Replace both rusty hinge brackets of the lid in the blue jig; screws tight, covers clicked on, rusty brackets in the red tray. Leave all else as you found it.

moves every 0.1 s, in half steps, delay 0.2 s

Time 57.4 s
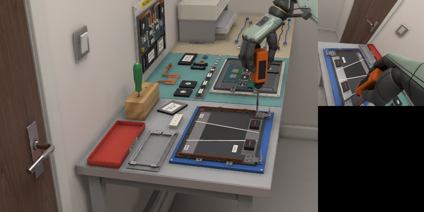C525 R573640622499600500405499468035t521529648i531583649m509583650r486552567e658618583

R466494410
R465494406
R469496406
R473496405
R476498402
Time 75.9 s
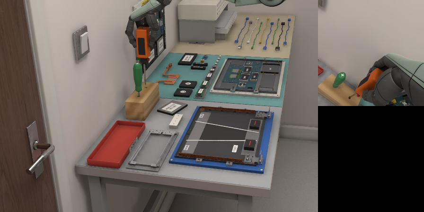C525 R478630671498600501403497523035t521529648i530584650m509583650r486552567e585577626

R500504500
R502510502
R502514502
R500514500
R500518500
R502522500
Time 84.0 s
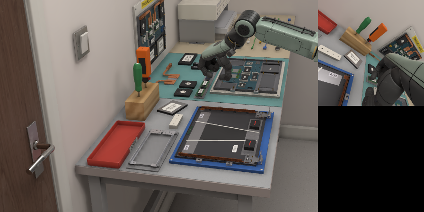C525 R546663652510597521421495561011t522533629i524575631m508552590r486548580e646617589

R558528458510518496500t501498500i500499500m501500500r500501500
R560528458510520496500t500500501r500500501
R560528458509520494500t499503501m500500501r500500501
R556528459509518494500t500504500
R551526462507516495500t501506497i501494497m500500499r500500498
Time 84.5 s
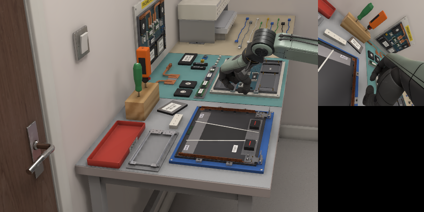C525 R562670640518594528433491574007t522536629i524572631m508552589r487549580e660618584

R546524468505516495500t500502500i499501500m500501500r500500499
R538522474506514497500m500501500
R531520479506510497500i499504501m500500501r500500501
R518520487502506498500t500499500
R507524493500502498500
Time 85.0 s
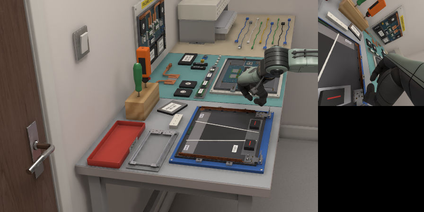C525 R575677631525592531444487582003t522541629i524572630m508553590r487548579e667617584

R502526498
R500524500
R500520500
R500514500
R500506500
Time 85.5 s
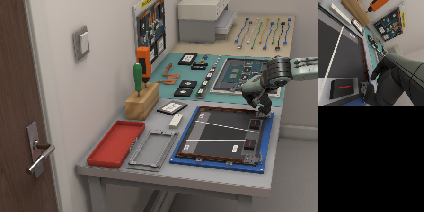C525 R577683630526591531445487583004t522540629i524573630m508553590r487548580e667617585

R500502500
hold
hold
R500506500
R500512500
R500512500
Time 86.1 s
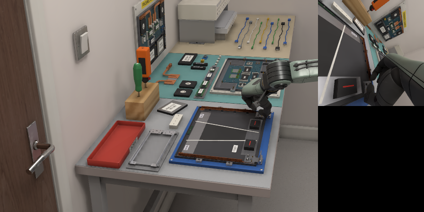C525 R577685630526591531445487583004t522540629i524573630m508553590r487548580e666617585

R500510500
hold
hold
Rt500502500i500499500
Rt500505500i501496500
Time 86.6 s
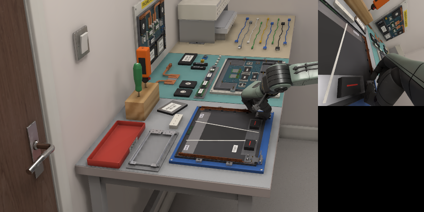C525 R577687630526591531445487583004t522540629i524573630m508553590r487548580e666617585

Rt500505500
Rt500504500i500496500
Rt500503500i500496500
Rt500503500i500496500
Rt500503500i501495500
Rt500499500i500501500
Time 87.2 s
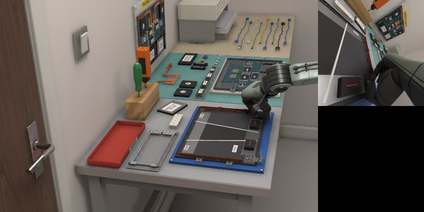C525 R577687630526591531445487583000t522546629i525567630m508552590r487548580e666617585

Rt500501499i500499499m500500498r500500498
Rt500502498i500498498m500499496r500500496
Rt500503498i500497499
R500496500m500500496r500500496
R500492500m500500496r500500497
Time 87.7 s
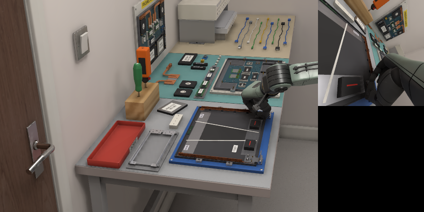C525 R577687630526591531445487583000t522546629i525566630m508552587r487549577e666617585

R500488500t501503499m500500496r500500497
R498486500m500500497r500501497
R483486497500494500500m500501497
R464488491500488500500
R443492485500480500500
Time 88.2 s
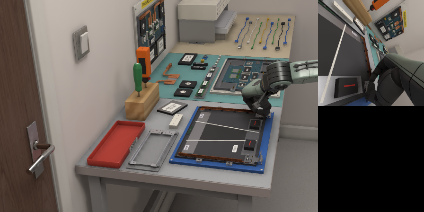C525 R577684630526591531445487582000t522546629i525566631m508552582r487549572e666617585

R426498479500472500500
R411500478500468500500
R409500478500468500500
R420498480500470502500
R437498484498474502500
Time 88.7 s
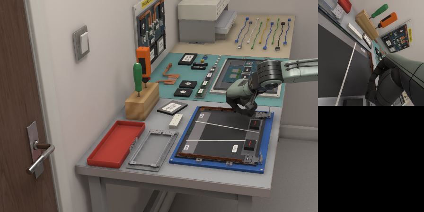C525 R558683625519591537427487567000t522546629i525566631m508553580r487550571e655618585

R456500489498482502500
R475500494498490502500
R487500496
R496498499500498500500
hold
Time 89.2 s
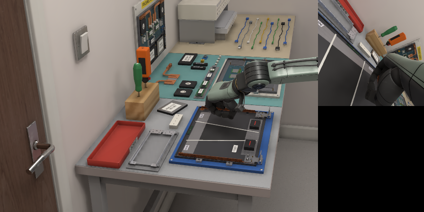C525 R544683622511591539417487554000t522546629i525566631m508553580r487550571e650618585

hold
hold
hold
R500502500
hold
hold
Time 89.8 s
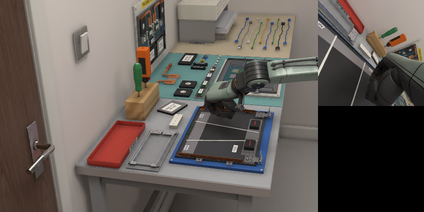C525 R544683622511591540416487553000t522546629i525566631m508553580r487550571e650618585

R500500502
hold
hold
R492500501
R479500505
R461500512
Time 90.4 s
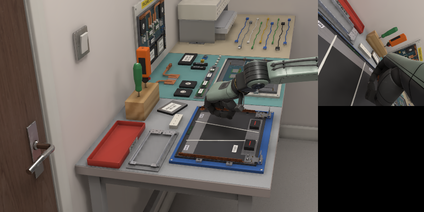C525 R544683622511591540416487553000t522546629i525566631m508553580r487550571e649618585

R448500516
R432500521
R423500522
R419498523
R419498525
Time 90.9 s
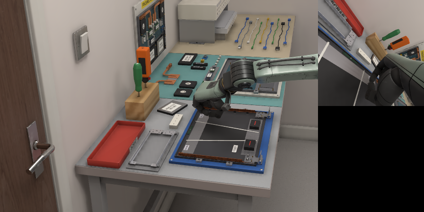C525 R530683627512591540416487553000t522546629i525566631m508553580r487550571e633615587

R427498524
R434498519
R452502514
R469504509
R485508504
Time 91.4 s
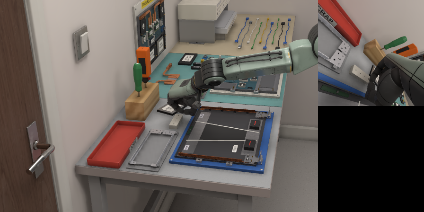C525 R510683633512591540416488554000t522546629i525566631m508553580r487550571e612608589

R494510501
hold
hold
R500500500
hold
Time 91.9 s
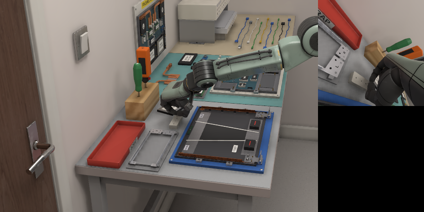C525 R507685634511591540416487553000t522546629i525566631m508553580r487550571e609606590

hold
R500504500
R500506500
R500504500
hold
hold
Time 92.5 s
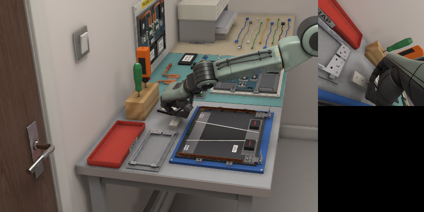C525 R507686634511591540416487553000t522546629i525566631m508553580r487550571e608606590

R500502500
R500506500t500502499i501497498r500501500
R500506500
R500504500
R500502500
hold
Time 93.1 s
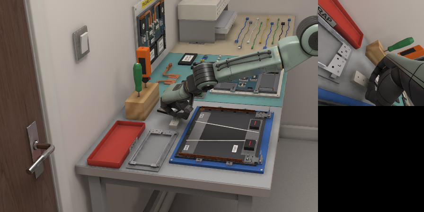C525 R507688634511591540416487553000t522546629i525566630m508553580r487550571e608606590

hold
R500500500
R500502500i500498499
Rt500501500i500499500
Rt500499500i500501500
hold
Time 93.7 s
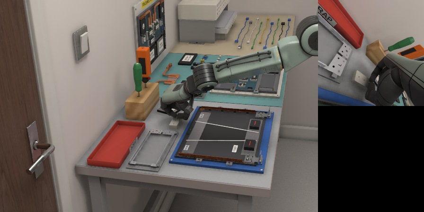C525 R507688634511591540416487553000t522546629i525566630m508553580r487550571e608606590

Rt500498500i500502500
Rt500496500i499504500m500500504r500499503
Rt500495500i499506500m500499506r500498505
Rm500500507r500499506
Rm500499504r500499505
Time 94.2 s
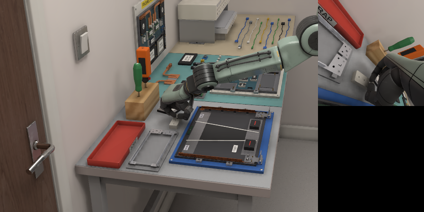C525 R507688634511591540416487553000t522542629i524570630m508552584r487549574e608606590

Rm500500503
hold
Rm499501502r500500501
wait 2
R500490500
R504482501500502500500
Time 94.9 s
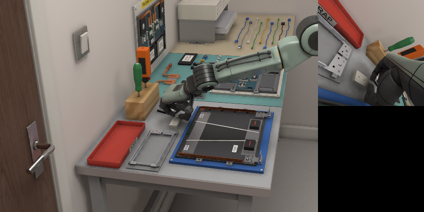C525 R507688634511591540416487553004t522540629i524573630m508553589r487548580e608606590

R525482502500512500500
R547488501500524500500
R563494500500530500500
R571496501500534500500
R575498502500536498500
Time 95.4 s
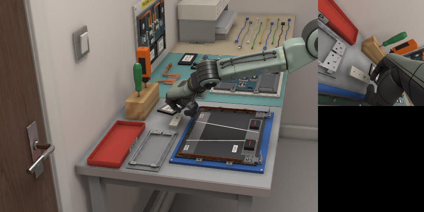C525 R516684634517591537425487565004t522540629i524573630m507553589r487548580e614609589

R575498502502538498500
R575498502502538498500
R575498502500536498500
R575498502500536498500
R575498502502538498500
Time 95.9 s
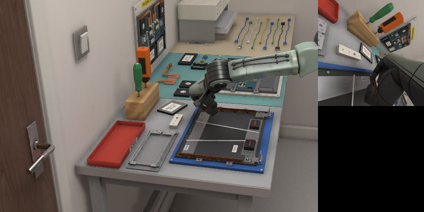C525 R537684634528592529451487587004t522540629i524573630m507553589r487548580e623612587

R575498502502538498500
R576498504500538498500
R576498504500538498500
R575498502500536498500
R577498502500536498500
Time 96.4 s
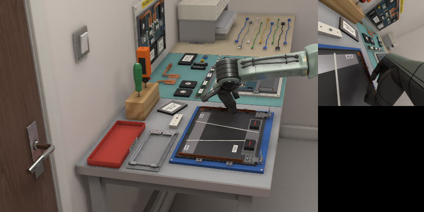C525 R558683634536592518484487598004t522540629i524573630m507553589r487548580e630614587

R576498504502536498500
R567500503502534498500
R557502503500530498500
R537508502500518498500
R518514501500508498500
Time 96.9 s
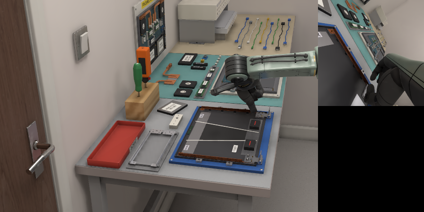C525 R577683634540592506515487598004t522540629i524573630m507553589r487548580e637616588

R506510499
hold
hold
hold
R500506500
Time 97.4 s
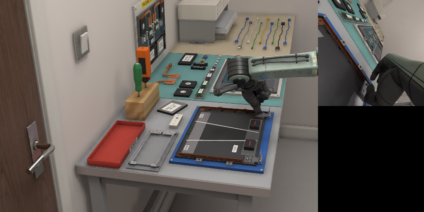C525 R579684634541591504519487597004t522540629i524573630m507553589r487548580e637616588

R500512500
R500514500
R500510500
R500506500
hold
hold
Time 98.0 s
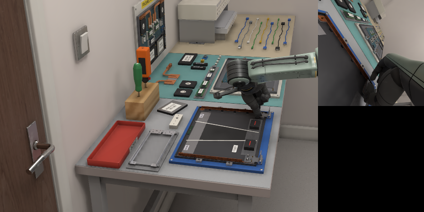C525 R579687634541591504519487597004t522540629i524573630m507553589r487548580e636616588

Rt501502500i500499501
Rt500505500i500496501
Ri500495500
Rt500504500i500494500
Rt501503500i501494500
Rt501503500i501495500
